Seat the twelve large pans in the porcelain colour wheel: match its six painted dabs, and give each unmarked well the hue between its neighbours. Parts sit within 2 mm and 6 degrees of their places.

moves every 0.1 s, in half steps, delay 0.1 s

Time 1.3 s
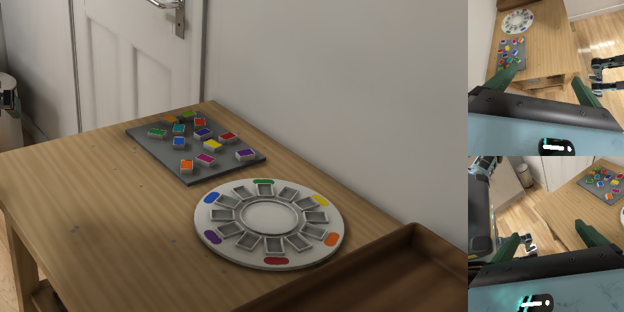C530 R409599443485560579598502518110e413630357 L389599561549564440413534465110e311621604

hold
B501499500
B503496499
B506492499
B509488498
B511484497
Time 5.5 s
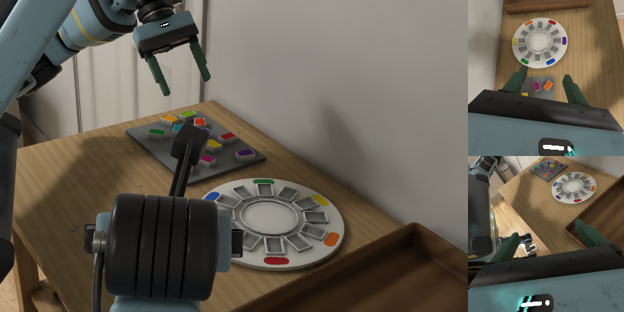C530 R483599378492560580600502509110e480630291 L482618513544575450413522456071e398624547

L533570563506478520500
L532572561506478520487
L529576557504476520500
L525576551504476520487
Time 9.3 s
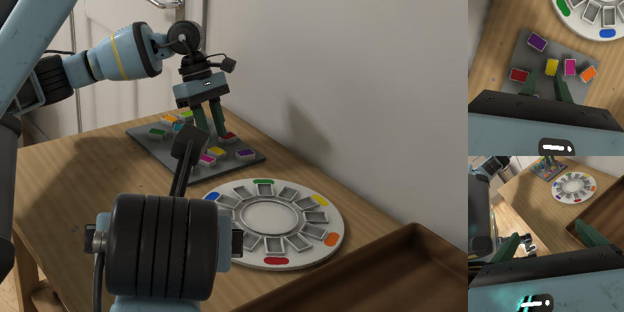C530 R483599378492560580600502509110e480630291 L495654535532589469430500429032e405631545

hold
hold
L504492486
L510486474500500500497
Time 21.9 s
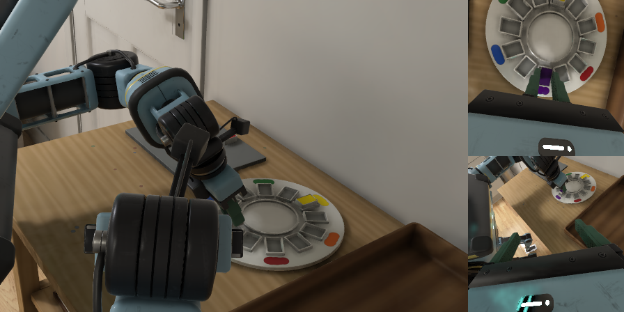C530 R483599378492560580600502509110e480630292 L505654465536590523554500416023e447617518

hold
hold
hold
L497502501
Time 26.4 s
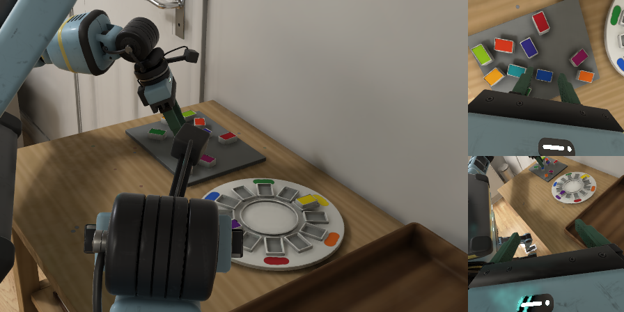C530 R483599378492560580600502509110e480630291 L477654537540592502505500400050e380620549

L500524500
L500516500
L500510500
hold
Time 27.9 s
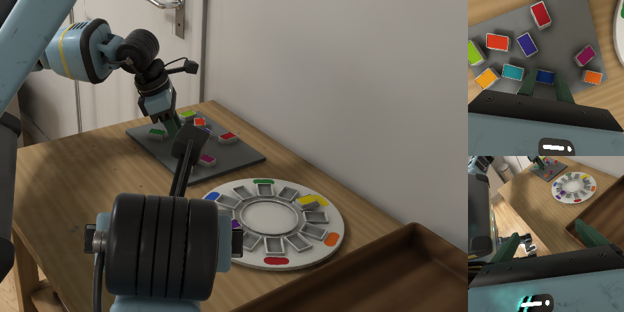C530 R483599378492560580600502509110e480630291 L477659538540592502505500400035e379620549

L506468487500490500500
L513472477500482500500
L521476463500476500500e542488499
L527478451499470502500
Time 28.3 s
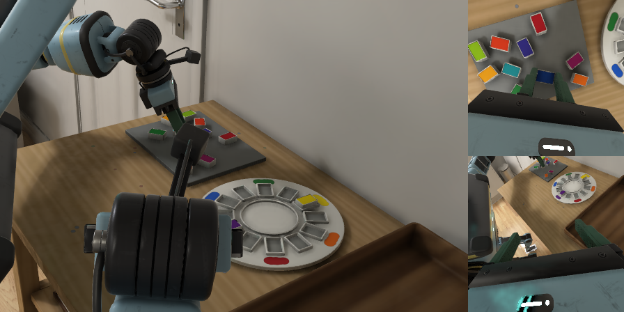C530 R483599378492560580600502509110e480630291 L479652534540591506514500401035e383620549

L531482442500466500500
L533488438500466500500
L535492437500464500500
L535496437500464500500
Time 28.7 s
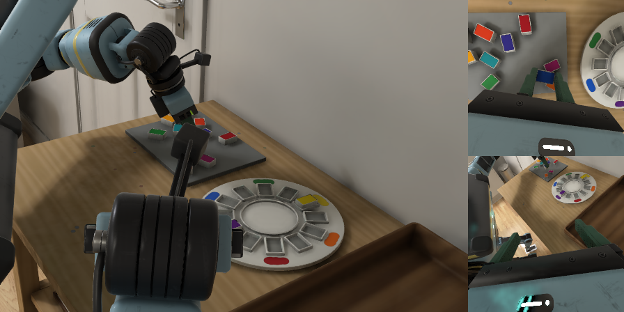C530 R483599378492560580600502509110e480630291 L486649521537592516539500408035e397618547

L534500436500464500500
L534502436500464500500
L534506436500464500500
L533508438500464500500e578494459
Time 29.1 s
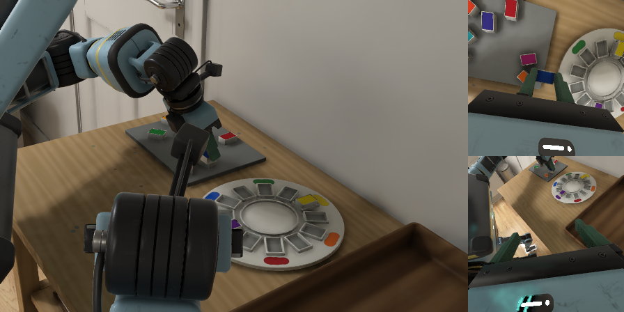C530 R483599378492560580600502509110e480630291 L493649507531592525563500422035e416617541

L531512437500464500500e577486452
L531514437500464500500e569472450
L528516444500468500500e557466453
L523518454499472497500e542466460
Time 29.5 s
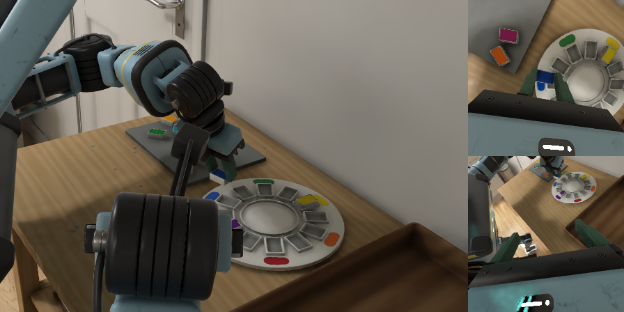C530 R483599378492560580600502509110e480630291 L500651493523591533581501442035e433614531

L517518468499480497500e533478467
L511512481500486500500e522486477
L504508491e509492489
hold
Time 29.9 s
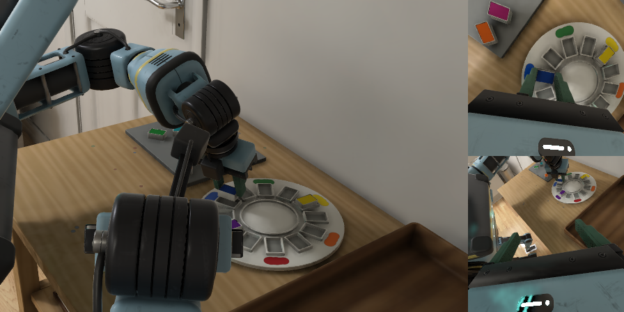C530 R483599378492560580600502509110e480630291 L504655487518591536589500454035e441608524

hold
L500500500
hold
L500506500
L497512501
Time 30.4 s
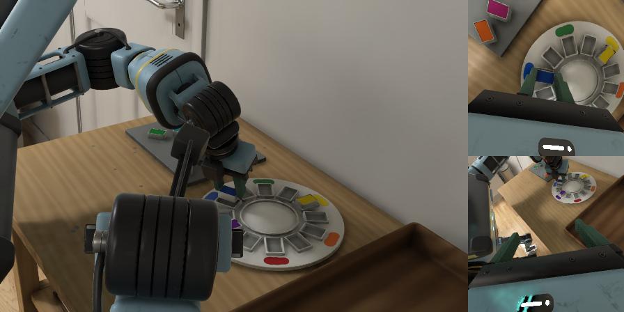C530 R483599378492560580600502509110e480630291 L504655487519591536589500454035e441608523

L497514501500498500500
L500512500
L500510500
L500508500
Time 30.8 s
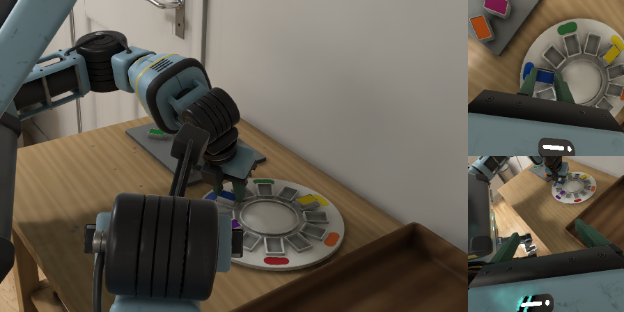C530 R483599378492560580600502509110e480630291 L503658487518591536589500455035e441609524

L500508500
hold
hold
L500500500500500500510
L500500500500500500509
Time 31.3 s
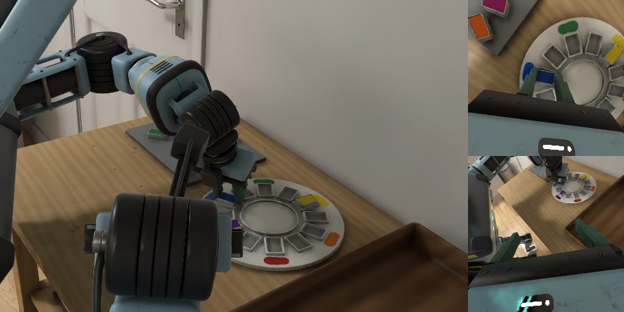C530 R483599378492560580600502509110e480630291 L503659487518591536589500455035e441610524

hold
hold
L500492500
L500480500
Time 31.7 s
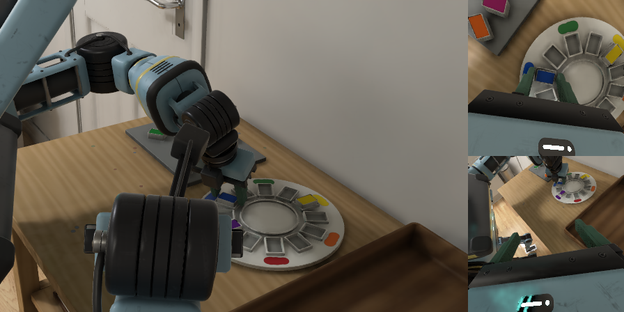C530 R483599378492560580600502509110e480630291 L503659487518591536589500455044e441610524

L494470508
L484468526500498500500
Re500498500 L470470546500494500500e462474531
L458474562500492500500e444468540
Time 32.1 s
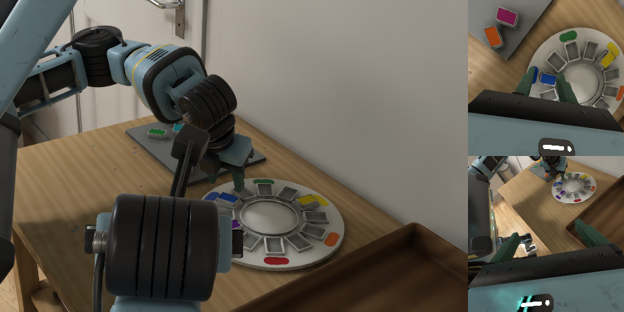C530 R484599378492560580600502509110e480630291 L501653491518591537590500456044e439608525

L451478574500492500503e432480548
L445484582500490500500
L443490586500490500500
L443492586500490500500
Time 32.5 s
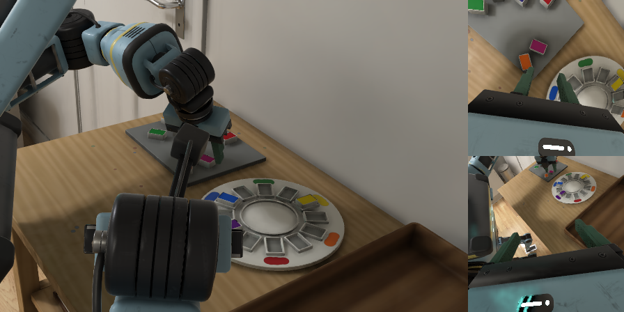C530 R483599378492560580600502509110e480630291 L489648508516591538593500462047e424604535

L443496586500490500500
L443500586502490501500
L443504586502490501504
L443510586500492500500e418516522
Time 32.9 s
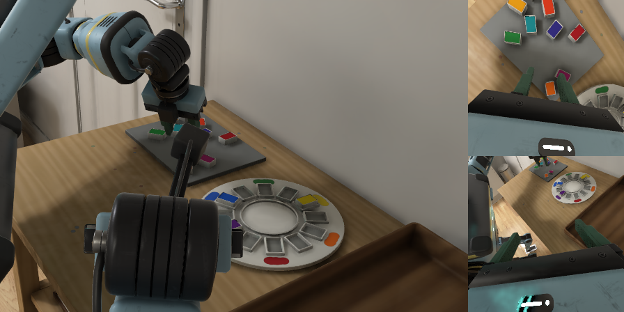C530 R483599378492560580600502509110e480630291 L477648527513591539595500469048e407607544

L447514581500492500500e422516517
L452516571500492500500e436518510
L463518556502494501500e451516506
L475516539502496501500
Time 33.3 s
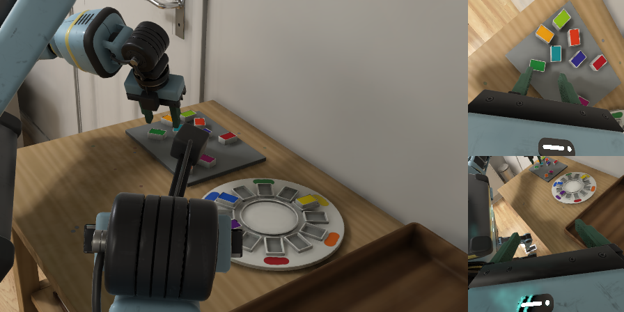C530 R483599378492560580600502509110e480630291 L466651544511591540597500475051e390611548

L486512520500496500500
L495506506
L499502502
hold
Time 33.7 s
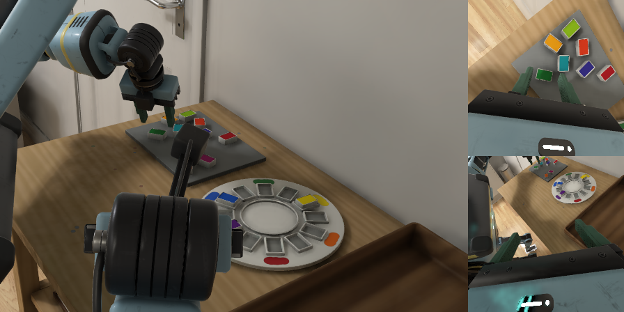C530 R483599378492560580600502509110e480630291 L463653548510591540597500477051e385613548

hold
L500510500
L502520501
L502524501
L500522500
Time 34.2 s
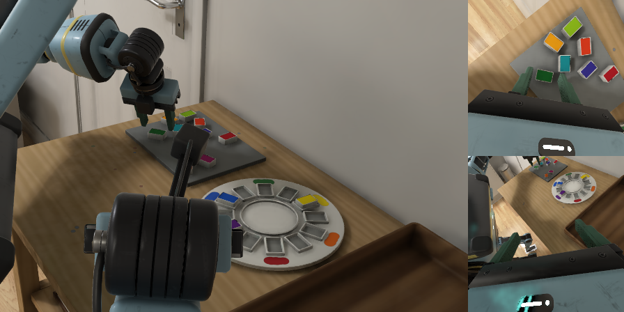C530 R483599378492560580600502509110e480630291 L463656548510591540597500477051e385614548

L500516500
L500510500
hold
hold
